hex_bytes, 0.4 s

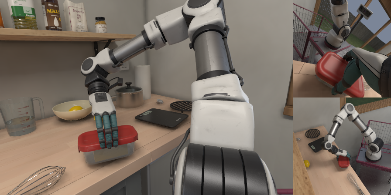R -117 244 473, 4 99 -13, 34 -14 -93, 93, tips 16 -10 123, 21 99 125, 4 99 125, -13 100 121. Camera 1239, -1 26 97, 100 3 0

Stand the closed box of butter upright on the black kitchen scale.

9557336BC7FC7DD9352EA80080080080080080080080080080C7FD803
